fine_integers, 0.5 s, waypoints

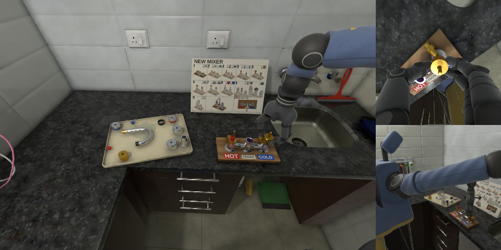R 560 -404 102, 0 -1 -100, -80 -60 1, 29, tips 0 -26 176, 15 26 178, -15 25 177. Base. Head -6 44. Camera 136 -16 619, 72 -7 -70, -10 -99 0
56049,-40362,10178,27942,-14067,63,2905,0,-2610,17631,1517,2558,17781,-1517,2532,17745,0,0,0,-1021,7658

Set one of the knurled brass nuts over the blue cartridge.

56198,-40690,10012,18079,-25447,-10,1431,0,-1342,17251,1517,1445,17478,-1517,1505,17449,2,-2,4,-1003,7658
